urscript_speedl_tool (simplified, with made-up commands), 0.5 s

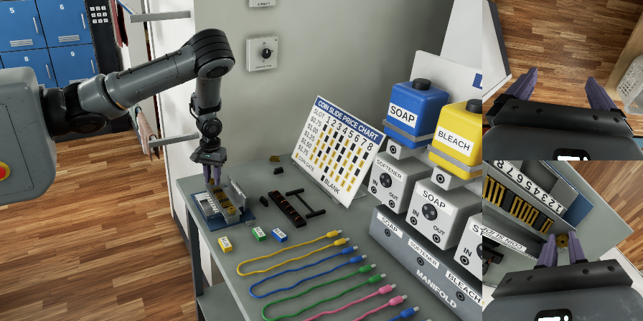R -103 728 1102, 1 100 0, -95 1 33, 24. L -870 752 1265, 0 100 0, -93 0 -37, 94. Base. Camera 786, 0 51 86, 100 1 0

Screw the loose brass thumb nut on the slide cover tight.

right: speedl(in_tool([0.000, 0.001, 0.000, -0.01, 0.00, -0.55]), a=5)
right: rq_move(162)
left: speedl(in_tool([0.000, 0.000, 0.000, 0.00, 0.00, 0.00]), a=5)
left: rq_move(0)
set_base([0.000, 0.000, 0.000])
